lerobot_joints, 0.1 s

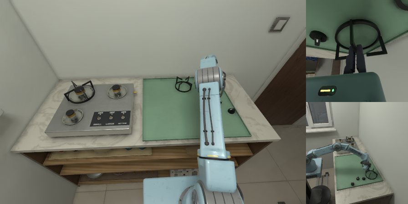R joints 7 65 -23 52 -1 56 8, 767 -235 929, 23 -24 -94, 71 71 -1, 4. Torso joints 554. Base. Camera 20 180 1542, 68 -4 -73, -5 -100 0
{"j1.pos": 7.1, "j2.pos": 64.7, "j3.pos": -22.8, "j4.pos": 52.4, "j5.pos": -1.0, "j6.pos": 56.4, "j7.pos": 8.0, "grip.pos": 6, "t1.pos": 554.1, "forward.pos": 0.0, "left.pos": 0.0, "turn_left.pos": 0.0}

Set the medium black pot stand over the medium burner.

{"j1.pos": 6.9, "j2.pos": 63.5, "j3.pos": -23.0, "j4.pos": 52.4, "j5.pos": -1.6, "j6.pos": 57.6, "j7.pos": 7.6, "grip.pos": 0, "t1.pos": 554.3, "forward.pos": 0.0, "left.pos": 0.2, "turn_left.pos": 0.0}
